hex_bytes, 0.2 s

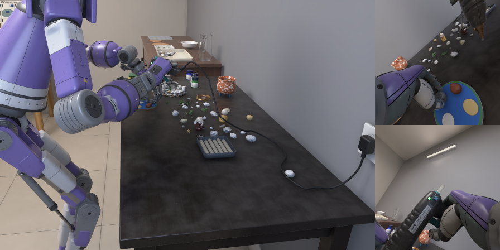R -68 318 1245, 32 43 85, 45 -85 26, 27, tips 15 18 124, 21 62 125, 4 57 124, -12 63 121. L -143 486 1406, 0 100 0, -100 0 9, 15, tips 15 -28 125, 25 -58 126, 6 -59 125, -10 -43 56. Base. Camera 506, 1 39 92, 100 -3 0

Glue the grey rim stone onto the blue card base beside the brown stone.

800800800800800800E13800800800800800800800800800800800800800800800800800800FE97E887681A80B7B88128037D9803800800800800800800
